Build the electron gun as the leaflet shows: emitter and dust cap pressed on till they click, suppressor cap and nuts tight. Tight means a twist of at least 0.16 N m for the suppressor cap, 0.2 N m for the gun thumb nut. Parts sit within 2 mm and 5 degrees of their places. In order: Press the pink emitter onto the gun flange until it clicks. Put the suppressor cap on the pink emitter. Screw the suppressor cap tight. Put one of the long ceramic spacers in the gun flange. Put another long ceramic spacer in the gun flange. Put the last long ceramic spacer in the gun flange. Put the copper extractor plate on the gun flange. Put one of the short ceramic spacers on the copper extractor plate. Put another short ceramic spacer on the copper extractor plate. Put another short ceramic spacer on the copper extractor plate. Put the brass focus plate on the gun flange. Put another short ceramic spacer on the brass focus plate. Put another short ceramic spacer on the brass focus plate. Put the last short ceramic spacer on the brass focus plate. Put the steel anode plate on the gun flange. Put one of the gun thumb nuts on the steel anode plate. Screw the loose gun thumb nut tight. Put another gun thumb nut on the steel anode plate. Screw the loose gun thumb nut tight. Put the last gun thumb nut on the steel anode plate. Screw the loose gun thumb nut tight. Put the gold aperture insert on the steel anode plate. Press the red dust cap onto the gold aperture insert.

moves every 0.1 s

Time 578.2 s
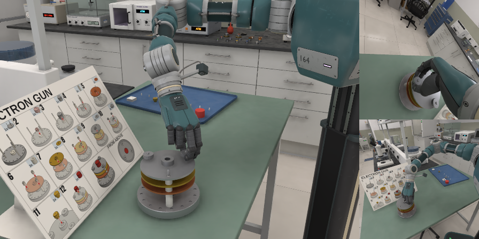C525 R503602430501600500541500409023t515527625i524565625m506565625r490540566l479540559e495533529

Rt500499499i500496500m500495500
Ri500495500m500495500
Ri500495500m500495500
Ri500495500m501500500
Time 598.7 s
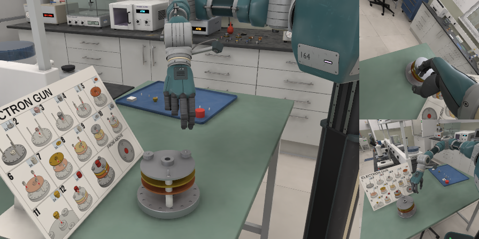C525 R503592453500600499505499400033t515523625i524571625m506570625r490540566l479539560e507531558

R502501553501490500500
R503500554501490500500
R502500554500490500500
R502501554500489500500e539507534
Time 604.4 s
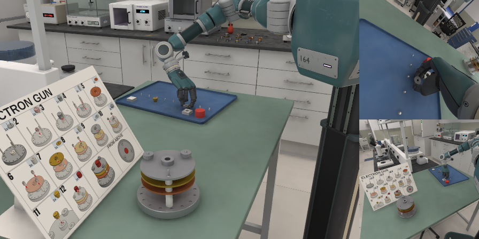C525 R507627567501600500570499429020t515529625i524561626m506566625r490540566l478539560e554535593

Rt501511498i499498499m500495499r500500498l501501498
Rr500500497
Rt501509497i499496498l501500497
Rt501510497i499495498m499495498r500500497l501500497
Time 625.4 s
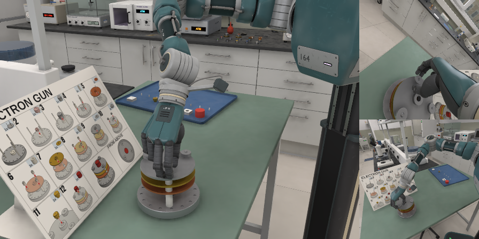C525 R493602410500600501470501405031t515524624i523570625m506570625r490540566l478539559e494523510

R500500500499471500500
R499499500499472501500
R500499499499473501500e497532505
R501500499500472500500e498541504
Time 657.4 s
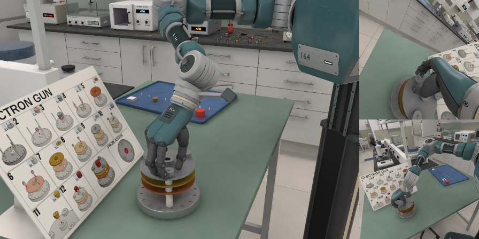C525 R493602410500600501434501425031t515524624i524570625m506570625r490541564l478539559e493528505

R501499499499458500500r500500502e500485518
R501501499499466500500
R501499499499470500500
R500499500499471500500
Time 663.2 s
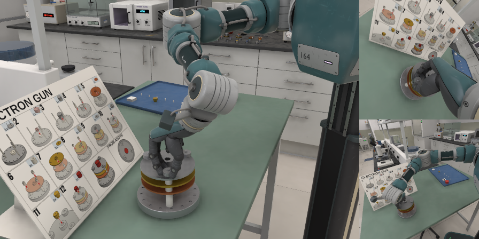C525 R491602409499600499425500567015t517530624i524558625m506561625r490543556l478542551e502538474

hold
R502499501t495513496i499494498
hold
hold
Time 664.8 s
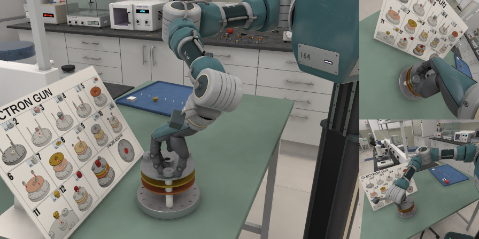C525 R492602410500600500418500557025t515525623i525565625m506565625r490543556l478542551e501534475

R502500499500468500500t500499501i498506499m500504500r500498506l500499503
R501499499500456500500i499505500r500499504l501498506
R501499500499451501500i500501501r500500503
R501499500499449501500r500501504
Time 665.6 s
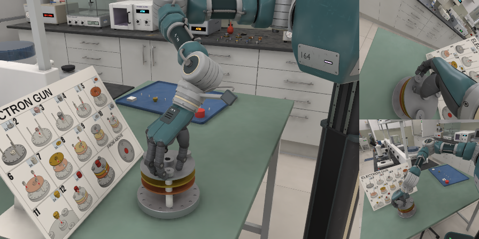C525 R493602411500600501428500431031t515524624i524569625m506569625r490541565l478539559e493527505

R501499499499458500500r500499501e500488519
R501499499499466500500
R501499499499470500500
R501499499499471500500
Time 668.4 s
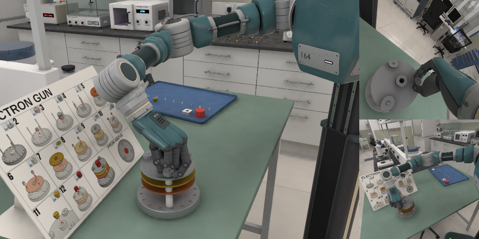C525 R493602410500600500590500456019t514526625i524557626m506563626r490540566l478539560e497547492

R500500500500544500500t502512498i499496498m500493498r500501499l501500498
R500500500500549500500t502518495i498494497m500490496r500500497e493494543
R500499499500549500500t502517495i498492497m499488495l501500497
R500499499499543500500t501516495i498491496m499486494r500500497e496478527
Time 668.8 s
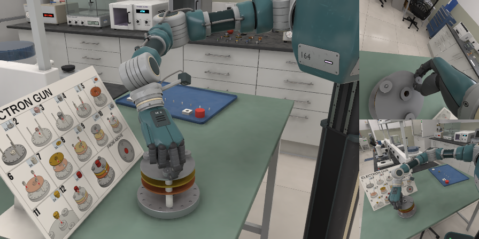C525 R493603410500600501540500408014t515531624i524556625m506563626r490540563l479539557e494544509

R500498500499536500500t501515496i498491497r500500497l501500497
R500498500500534500500r500500497
R500498500500533500500r500500497l500500498
R500499501500532500500t501515495r500500497l500500498
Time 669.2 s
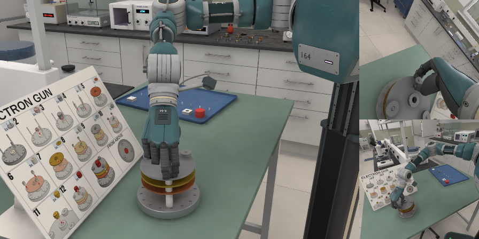C525 R493603410501600500491500400013t515531624i524556625m507563626r490540560l479539554e493535514

R500499502500532500500
R500499502501535500500r500501498l500501498
R500499502501541500500t502514496m499487495e501521490
R499500502501546500500
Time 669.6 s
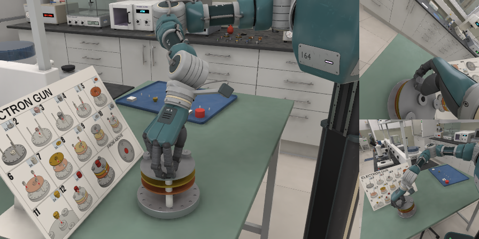C525 R493602409501600499439500421012t514533624i524555625m507565627r491541558l479540552e493537512

R499500503501549500500t503512496r499501499l500501499e502512471
R500500503502551500500
R500500504503552500500
R501500505502552500500r500501499l500501499e510511455
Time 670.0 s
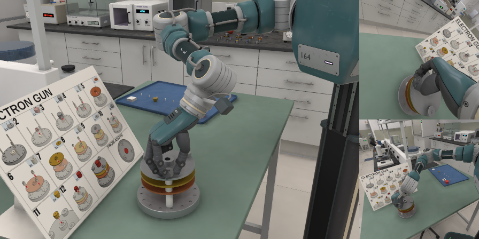C525 R492602409500600498401500483013t515533624i525556626m507565627r490541557l478541552e495543497

R501501505502552500500m499484493e513511455
R502501506502552499500m499485494r500501499e514501455
R504501506502552498500e514484457
R505500506502544499500e513478463
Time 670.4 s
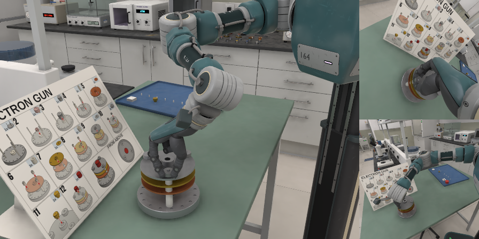C525 R491602409499600498417501555013t515532624i525556626m507565626r490542556l478542551e500541479

R505500506502525499500e508488480
Rt501513496i497491497m499484494r500501500
Rt502515495m499486495
hold
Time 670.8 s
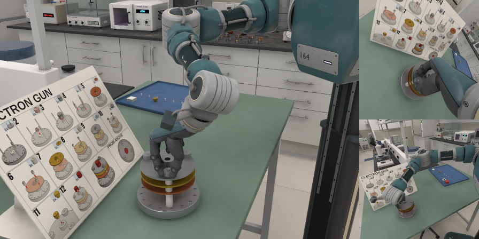C525 R491602409499600498425500566013t515532624i525555626m507564626r490543556l478542551e502538474

R507498506
R507495506e500495499
R506491505e500490499
R506488504e501489496
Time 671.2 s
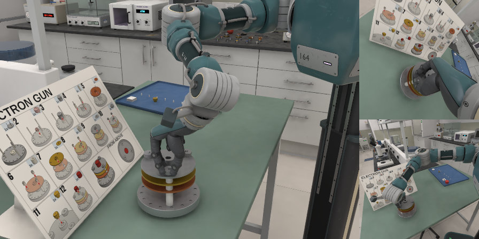C525 R492601410500600499425500566013t515533624i525555626m507565627r490543556l478542551e502536474

R505486503e501487497
R504485502
R503489501501500500500m499494498
Rt501505499i499495498m500498500e502493497
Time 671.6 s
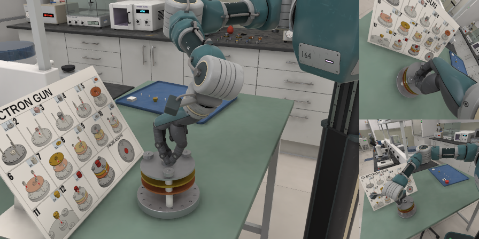C525 R493595411500600500425500566000t516543621i523551624m506552622r490543556l478542551e502531474

Rt499492504i501499501m500502503r500497510l501497509
Rt499495504m501500503
Rt499497503
Rt500503501m500497501
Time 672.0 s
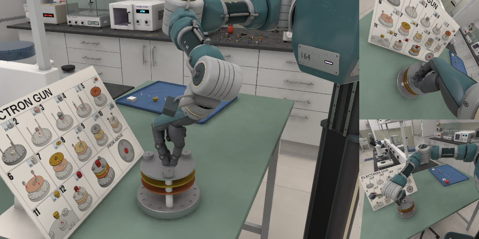C525 R493596410500600500425500566000t515538625i524550625m507552625r490540566l479539560e502530473

Rt500505500m500498500
R501499500t501505498i499498499m500498499
R501498500t501511496i498495498m499494497r500501498l500501498
Rt502517493i497492497m499492496r500500497l501500497
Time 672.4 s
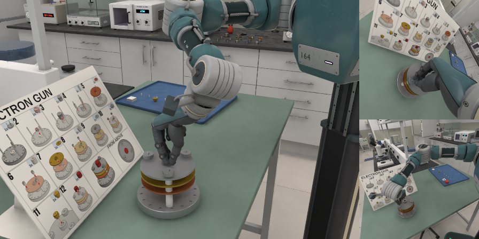C525 R492595410500600500425500566000t515542624i524549625m506550625r490541565l479539559e502530473

Rt501509497i499496499m499495498r500500497l501500497
Rt501503500i500499500m500499500r500500497l501500497
Rr500500497
Rt501503499l500501498
Rt500503499i499499499r500501498
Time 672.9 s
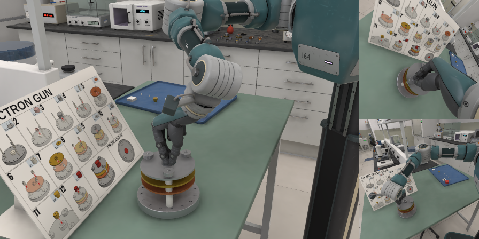C525 R492595410500600500425500566000t515541624i524550626m506550625r490540561l479540555e502529473

R501500501m500499499r500501500l500501500
Rt500504499m500498499l500500501
hold
Rt501504499
hold
Rt501503499m500498499
Rt500498500i500503501m500504500r500500501
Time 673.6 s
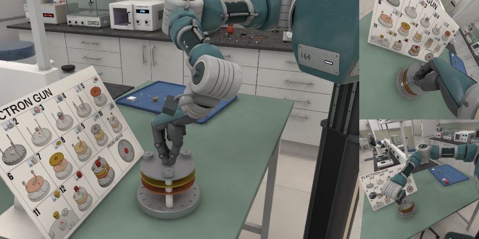C525 R492595411500600500425500566000t515542624i524551625m506550625r490541561l479540556e502529474

Rt500489500i501512501m500513500r500500502l500500502
Rt500483500i500518500m500518500l500499504
Rt500484500i500516500m500516500r500500502l500499503
Rr500500502l500500502
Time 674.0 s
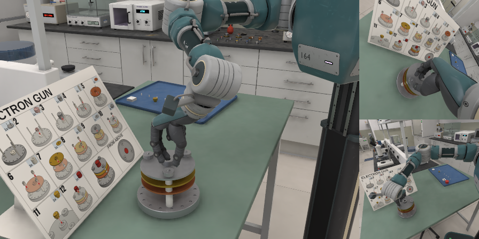C525 R492595411500600500425500566024t515528624i524566626m506566625r490541563l479539559e502530474

Ri500504500l500500501
Rr500500502
Rt500499500
Rr500499501
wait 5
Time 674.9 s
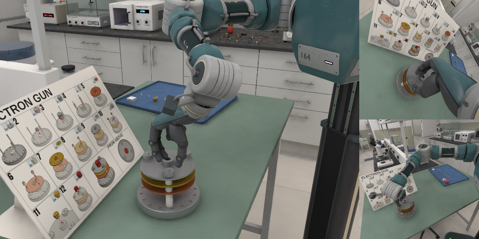C525 R492595411500600500425500566032t515523624i524570626m506570625r490540566l478539560e502529474

R501503499
R500506497
R499508497
R500507498
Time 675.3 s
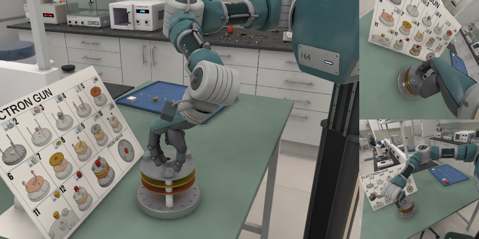C525 R492598410500600500425500566032t515523624i524570626m506570625r490540566l478539560e502531473

R501507499
R501507499
R501507499
R501506500
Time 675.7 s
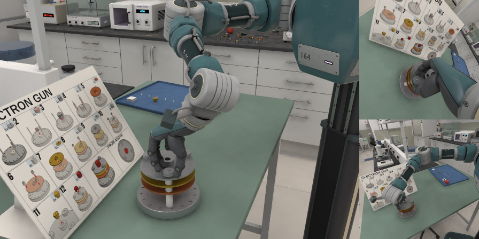C525 R492601409500600500425500566032t515523624i524570626m506570625r490540566l478539560e503533472

hold
hold
R502500500
hold
R501500500500497500500t500501500i500499500
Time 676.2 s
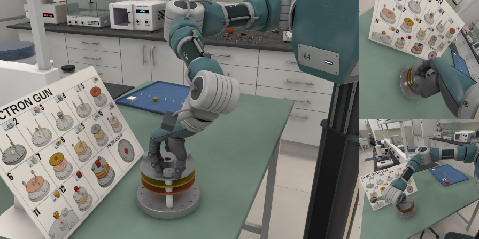C525 R492602409500600500425500566032t515523624i524570626m506570625r490540566l478539560e503534472

R501499500500478500500m500499500
R501498500499457501500
R501498501499448501500e486482534
R501498501500446500500
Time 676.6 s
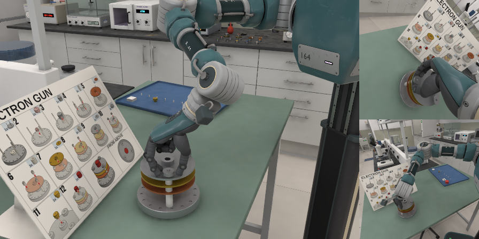C525 R491602410500600500400500509030t515524624i524569626m506569625r490540566l478539560e498529482

R501499500500446500500e488488542
R501499499499446500500
R502499499499446500500e493493542
R502499500499448501500
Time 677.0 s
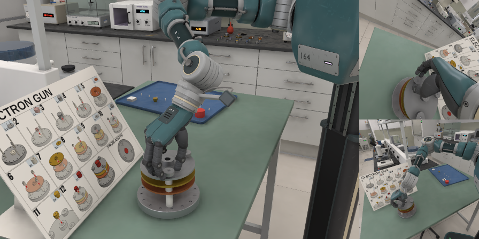C525 R492602410500600501425501434030t515524624i524569626m506569625r490540566l478539560e494524500

R501499500498455500500e498491528
R501499499499463500500e501483513
R501499498499467500500
R501499498499470500500
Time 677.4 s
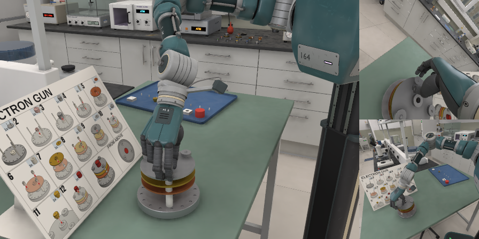C525 R492602410500600501473501404030t515524624i524569626m506569625r490540566l478539560e494518507

R499498500499473500500
R499499500499475500500e496524510
R500500500499475500500e495541513
R500501501500472501500e497544507
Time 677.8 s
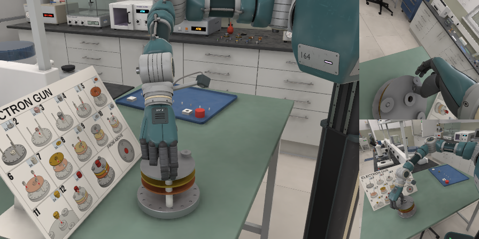C525 R492602410500600500511500401030t515524624i524569626m506569625r490540566l478539560e493526511

R500501500500467501500
R501500499500463500500
R502500499500458500500e503522474
R502501500500451501500
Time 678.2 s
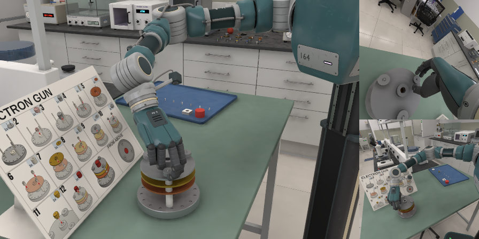C525 R491602410500600500565500424030t515524624i524569626m506569625r490540566l478539560e494540505

R502501499500447501500
R502502499500446501500e514506443
R502502500500446501500
R502501500501446501500
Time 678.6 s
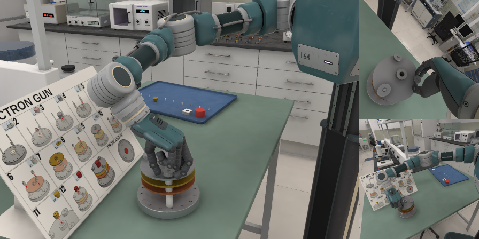C525 R492602410501600499600499495030t516525624i524569626m506569625r490540566l478539560e499543483

R502501500501460501500
R502501500501482501500
hold
hold
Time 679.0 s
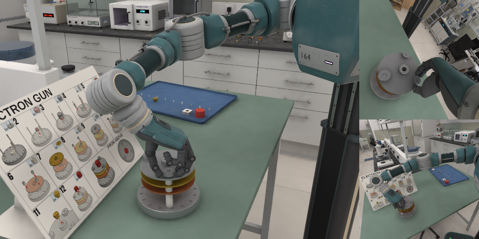C525 R492602409501600499598499521029t515525624i524569626m506569625r490540566l478539560e504543472

hold
Rt500499501i500498500
Rt500504500i500494500m500495500
hold
Rt500505500i500494500m500495500
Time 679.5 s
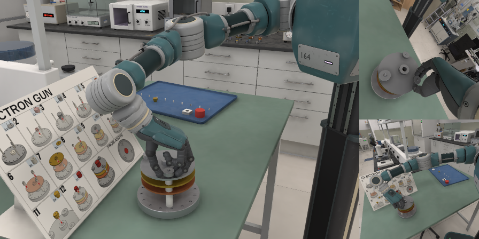C525 R492602409501600500598499521023t514527624i524564626m506565625r490540566l478539560e504543471

Rt500505500i500494500m500495500
Ri500494500m500495500
Rt500501500i500499499m500495500
Rt501503499i499496499m500499500
Rt502516496i498491497m500495497r500500499l501500499
Rt503527490i497485495m499490494r500500497l501500497
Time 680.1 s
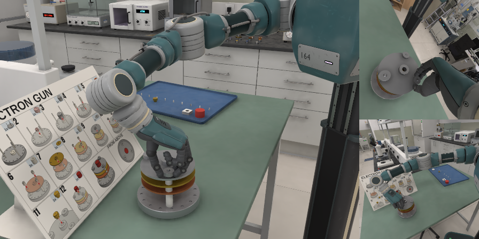C525 R492602409501600500598499521018t515528625i524561626m506561626r490540566l479539560e504543471

Rt504533487i497482493m499486493
Rr500500497
Ri497482493r500500497l501500497
hold
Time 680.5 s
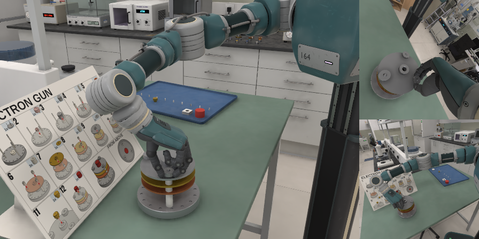C525 R492602409501600500598499521015t513530624i525560626m506559624r491540561l479539556e504543471

Rr500500497
Rr500500497l500500498
R500501501500509501500e496498507
R500501501500524501500
R500501501501525501500t507530488r499501498l500501498
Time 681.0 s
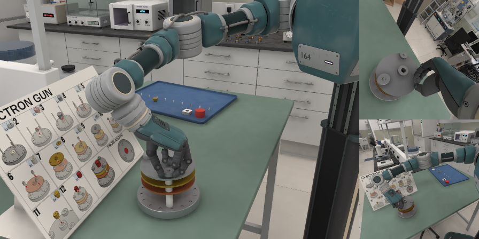C525 R492602409501600500600499505014t511531624i525560626m505559624r491540558l479539553e501543476

R501501501500513501500
Rt512530488
hold
Rt513530488i495483493r500502499l500501499
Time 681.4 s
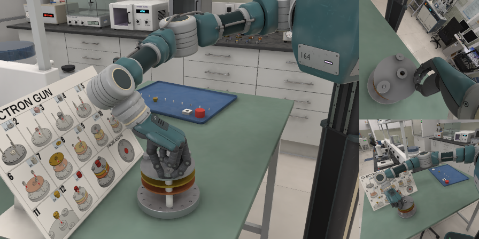C525 R492602410501600500600499494013t509531623i525559626m505559624r490541557l479540552e500543480

R500500500500505501500
R500500500501511501500t514530488
R500500499500511501500
R501500499500506501500
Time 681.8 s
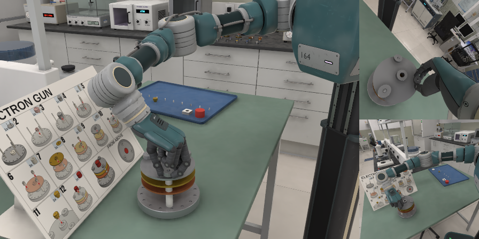C525 R492602410500600500599500484014t513531624i524560626m505560625r490542556l478541551e499544483

hold
hold
R500500499500514500500e496498515
R500500499500526500500
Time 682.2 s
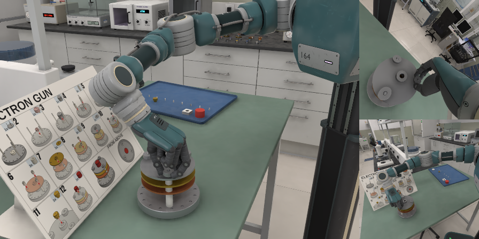C525 R492602410501600501597500475014t513531624i524559626m505561625r490542556l478541551e498543486

R500500499499520501500
hold
R500500497t512530488m500484493r500501500l500501500
hold
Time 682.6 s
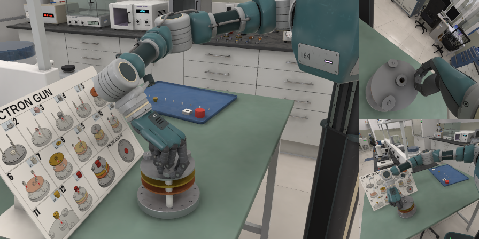C525 R492603410500600500591500459014t513531624i524559626m505561625r490542556l478541551e496543491

R500500497500503500500
R500500498500514500500
R500500498500525501500e494496524
R500500499500519501500
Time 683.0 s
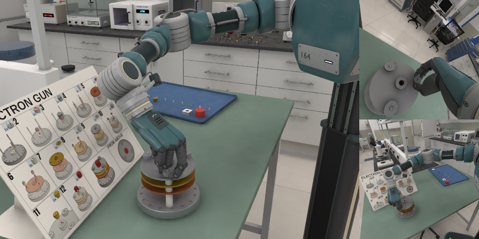C525 R492603410500600500582500443014t516531624i524559626m506560625r490543556l478542551e495543497

hold
R500500499500502500500
hold
R500500499500503501500
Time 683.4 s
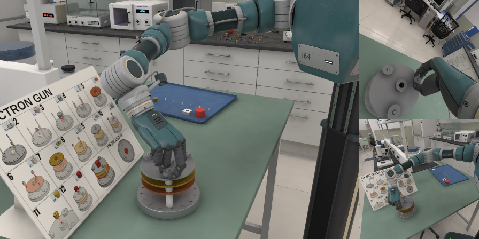C525 R492603410501600500578500438014t516531624i524560626m506560625r490543556l478542551e495542498

R500500499500514501500t507530487m500486493
R500500499500524500500
R500499499499519500500
hold
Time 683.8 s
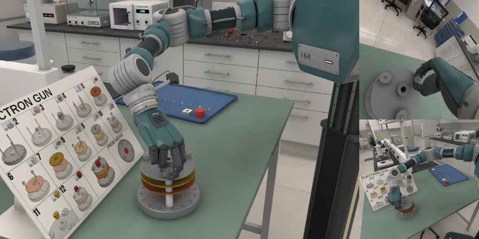C525 R492603410501600500562500422015t514531624i524559626m507561625r490543556l478542551e494542504

hold
hold
R499499498500515501500e498490508
R500499498500526501500
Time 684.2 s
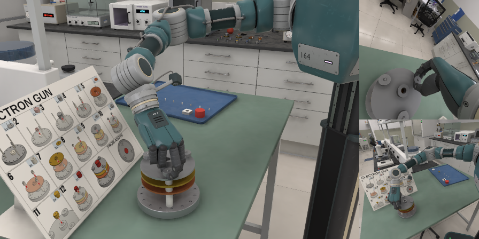C525 R492603410500600500555500416015t514531624i524559626m507561625r490543556l478542551e494540506

R500499499500519500500
hold
Rt513530487m498484492
hold
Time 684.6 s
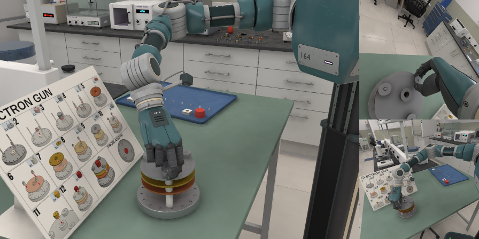C525 R492603410501600500541500409014t511531624i524558625m507562625r490543556l478542551e493538509

R501500499500500500500
hold
hold
hold
R502500500500500500500t514531487m500485493
